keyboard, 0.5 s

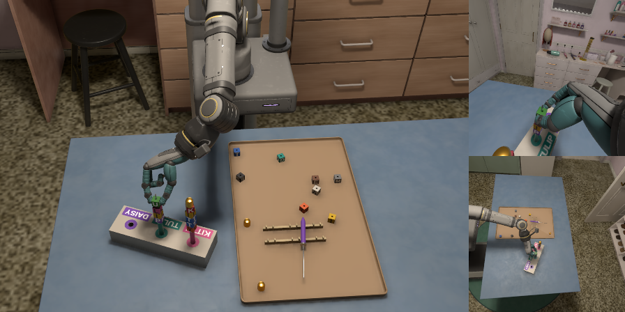R -156 860 722, -12 82 -57, -98 0 20, 5, tips 14 27 104, 14 51 106, 5 37 54. Base. Camera 1852, 0 71 70, 100 0 0

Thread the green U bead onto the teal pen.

> f1 z4 thumb 0 -9 2 index -1 8 2
